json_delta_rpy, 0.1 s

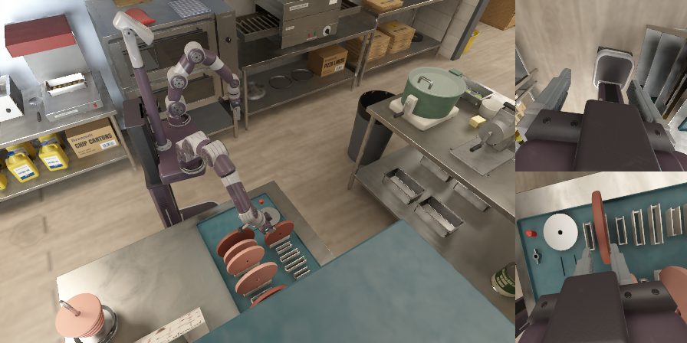R 318 -615 183, 49 11 -87, 18 -98 -2, 30. L 397 187 229, 0 0 -100, 0 -100 0, 94. Base. Camera 18 -1301 1398, 22 63 -75, 94 -33 0

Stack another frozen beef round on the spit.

{"right": {"position": {"x": 6.5, "y": -0.8, "z": -9.1}}}
